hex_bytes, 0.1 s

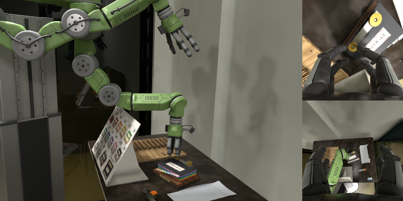R 135 0 1058, 51 83 21, 31 5 -95, 126, tips 18 -74 147, 18 74 147, -18 74 147, -18 -74 147. L 123 488 1163, 0 100 0, -29 0 -96, 23, tips 18 17 147, 18 -22 149, -18 -17 146, -18 17 146. Base. Camera 578, 0 20 98, 100 -2 0

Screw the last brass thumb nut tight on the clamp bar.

8008008008008008000008008008008008008008008008008008008007FE8347FE80380052BBBA80080080080082B7F7800800800800800800800800800
